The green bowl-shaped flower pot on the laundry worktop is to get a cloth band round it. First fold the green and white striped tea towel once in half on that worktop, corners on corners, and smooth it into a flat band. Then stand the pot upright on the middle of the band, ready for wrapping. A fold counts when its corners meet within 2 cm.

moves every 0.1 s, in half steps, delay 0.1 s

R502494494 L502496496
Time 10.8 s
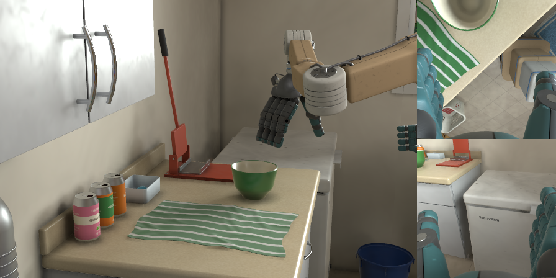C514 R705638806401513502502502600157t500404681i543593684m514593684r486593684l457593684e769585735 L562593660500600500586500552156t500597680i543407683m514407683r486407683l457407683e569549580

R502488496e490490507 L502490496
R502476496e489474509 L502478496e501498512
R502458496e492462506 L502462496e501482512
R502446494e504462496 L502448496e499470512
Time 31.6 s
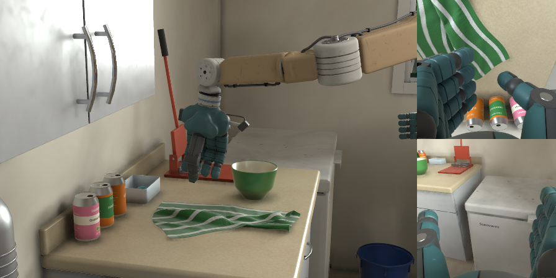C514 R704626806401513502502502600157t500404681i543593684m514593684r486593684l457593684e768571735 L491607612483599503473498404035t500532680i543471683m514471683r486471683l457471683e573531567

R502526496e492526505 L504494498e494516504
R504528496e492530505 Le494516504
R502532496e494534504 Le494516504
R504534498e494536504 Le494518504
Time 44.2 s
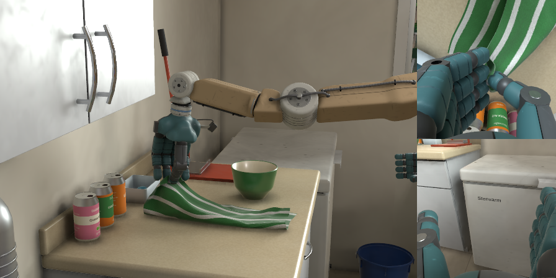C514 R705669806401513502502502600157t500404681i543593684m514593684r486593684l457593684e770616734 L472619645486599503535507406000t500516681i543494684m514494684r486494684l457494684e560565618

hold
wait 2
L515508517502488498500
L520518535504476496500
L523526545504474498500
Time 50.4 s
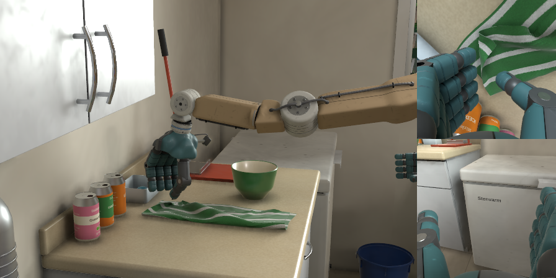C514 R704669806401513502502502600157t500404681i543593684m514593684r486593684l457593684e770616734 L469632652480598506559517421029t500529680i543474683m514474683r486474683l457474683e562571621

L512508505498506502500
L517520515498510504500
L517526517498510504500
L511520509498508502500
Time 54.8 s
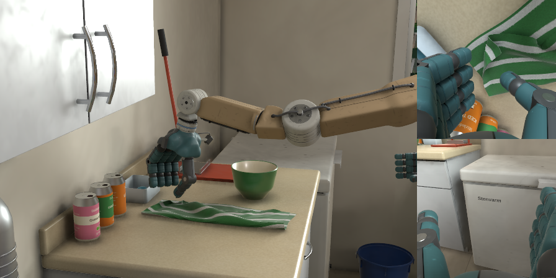C514 R704669806401513502502502600157t500404681i543593684m514593684r486593684l457593684e770616734 L470632657475597506565522427043t500536680i543467683m514467683r486467683l457467683e563577617

L502496498
L504496498
hold
hold
L512510499
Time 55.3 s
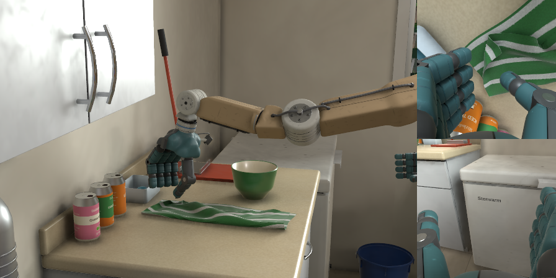C514 R704669806401513502502502600157t500404681i543593684m514593684r486593684l457593684e770616734 L470632657475597506565522427043t500536680i543467683m514467683r486467683l457467683e563576618

L520526503
L520532503
L514524501
L510520499502500500500
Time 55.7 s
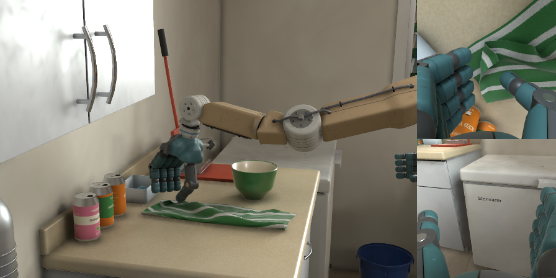C514 R704669806401513502502502600157t500404681i543593684m514593684r486593684l457593684e770616734 L472637658475597506565522427043t500536680i543467683m514467683r486467683l457467683e564580616

L506518500
L504508500
L506498500
hold
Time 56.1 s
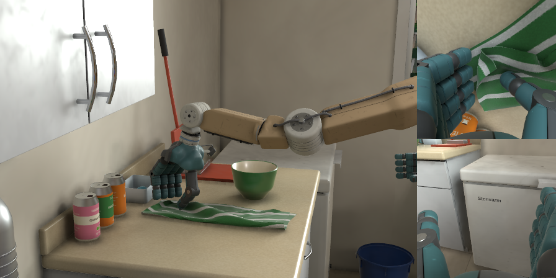C514 R704669806401513502502502600157t500404681i543593684m514593684r486593684l457593684e770616734 L473642658475597507565522427043t500536680i543467683m514467683r486467683l457467683e564582616

hold
hold
hold
hold
L504494506
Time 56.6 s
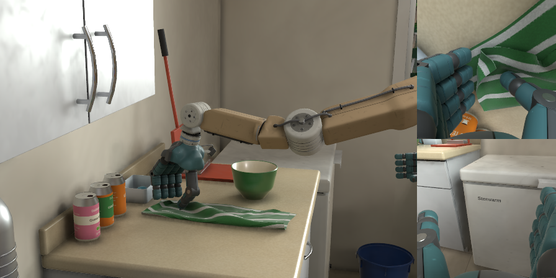C514 R704669806401513502502502600157t500404681i543593684m514593684r486593684l457593684e770616734 L473641658475597507565522427043t500536680i543467683m514467683r486467683l457467683e564582615

L505496514
L503496516
L503496510
L503492508
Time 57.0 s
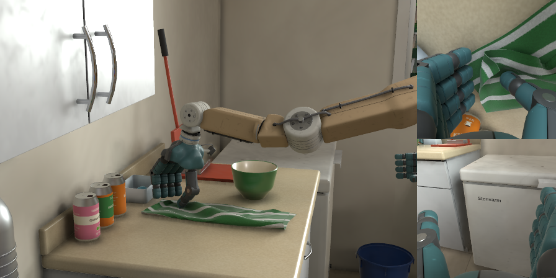C514 R704669806401513502502502600157t500404681i543593684m514593684r486593684l457593684e770616734 L472641661475597507565522427043t500536680i543467683m514467683r486467683l457467683e564582618

L502490504
L502486504
L502486504
L502486506
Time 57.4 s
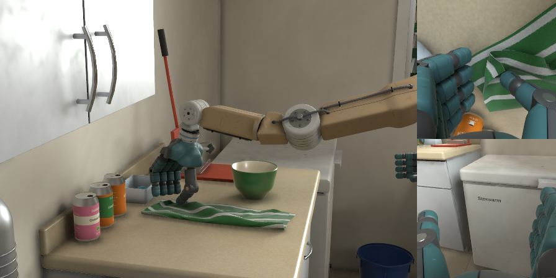C514 R704669806401513502502502600157t500404681i543593684m514593684r486593684l457593684e770616734 L472640662475597507565522427043t500536680i543467683m514467683r486467683l457467683e564580621

L501486508
L499488508
L499490508
L499492508
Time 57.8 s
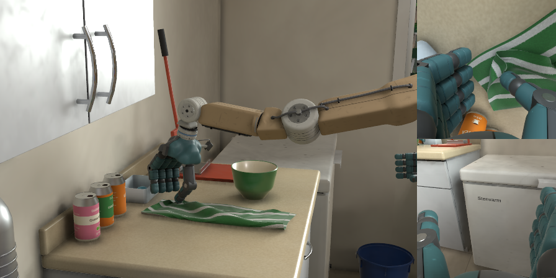C514 R704669806401513502502502600157t500404681i543593684m514593684r486593684l457593684e770616734 L470639664475597507565522427043t500536680i543467683m514467683r486467683l457467683e564577625

L499494510
L499494510500498502500
L505494510e506430568
L510494503e505444548
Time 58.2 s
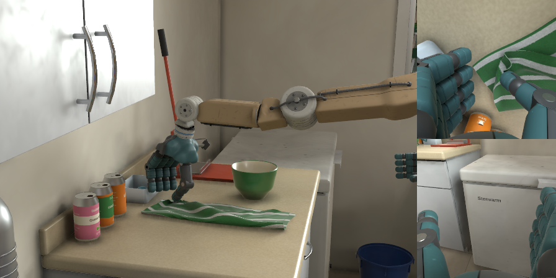C514 R704669806401513502502502600157t500404681i543593684m514593684r486593684l457593684e770616734 L468639667475597507565522427043t500536680i543467683m514467683r486467683l457467683e564569634

hold
hold
hold
hold
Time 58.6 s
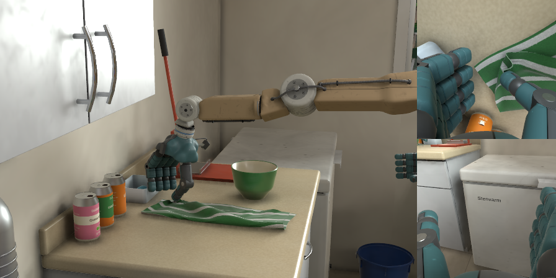C514 R704669806401513502502502600157t500404681i543593684m514593684r486593684l457593684e770616734 L468639668475597507565522427043t500536680i543467683m514467683r486467683l457467683e564561639

hold
hold
L514494497
hold
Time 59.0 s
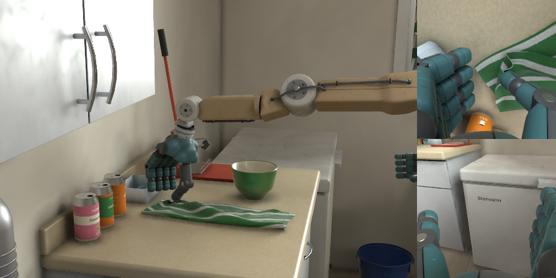C514 R704669806401513502502502600157t500404681i543593684m514593684r486593684l457593684e769616734 L468639668475597507565522427043t500536680i543467683m514467683r486467683l457467683e564561639

hold
hold
hold
hold
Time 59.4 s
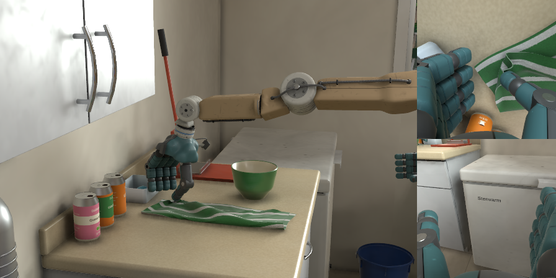C514 R704669806401513502502502600157t500404681i543593684m514593684r486593684l457593684e769616734 L468639668475597507565522427043t500536680i543467683m514467683r486467683l457467683e564560640

hold
hold
hold
hold
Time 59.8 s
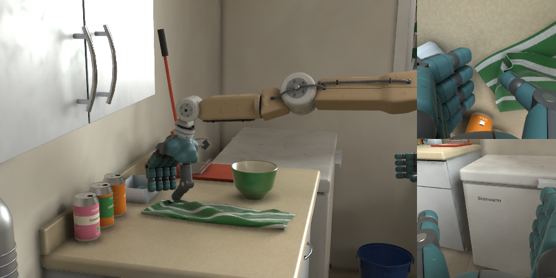C514 R704669806401513502502502600157t500404681i543593684m514593684r486593684l457593684e769616734 L468639668475597507565522427043t500536680i543467683m514467683r486467683l457467683e564560640

hold
L502492500502500506500e498566466
L504494506505500510500
L512500505505502510500
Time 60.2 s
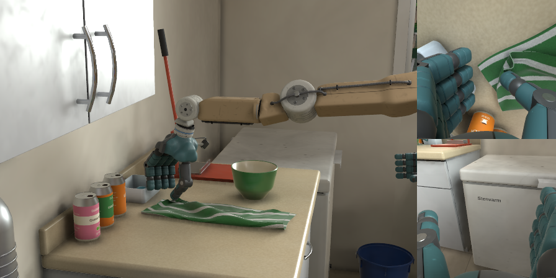C514 R704669806401513502502502600157t500404681i543593684m514593684r486593684l457593684e770616734 L467638669472596507565524428043t500536680i543467683m514467683r486467683l457467683e564565637

L510498507507502510500
L507498510
L505500508502500504500
L501500508
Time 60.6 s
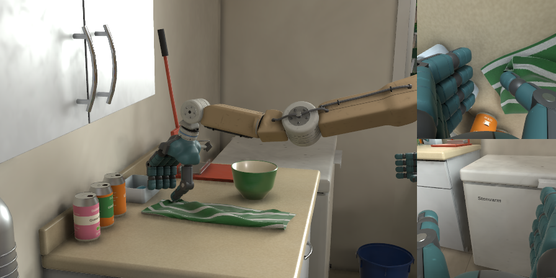C514 R705669806401513502502502600157t500404681i543593684m514593684r486593684l457593684e770616734 L468639671467594511563530428043t500536680i543467683m514467683r486467683l457467683e564579627

L500502504502500504500
L500500504
L500498502502500504500
hold
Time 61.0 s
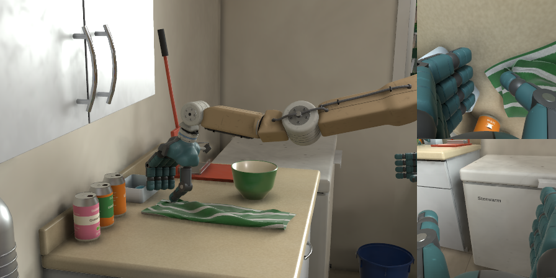C514 R704669806401513502502502600157t500404681i543593684m514593684r486593684l457593684e770616734 L466640672466593512562532428043t500536680i543467683m514467683r486467683l457467683e565579628

hold
hold
hold
Ll500499500
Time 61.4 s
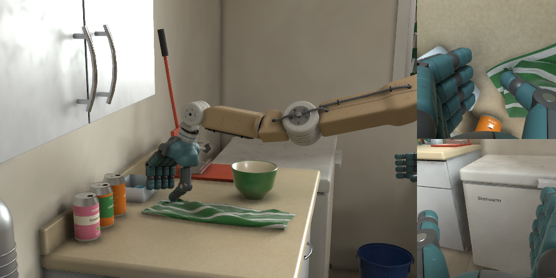C514 R704669806401513502502502600157t500404681i543593684m514593684r486593684l457593684e770616734 L466640673465593512562533429043t500536680i543468683m514467683r486467683l457468683e565579628

hold
Ll500498501
hold
hold
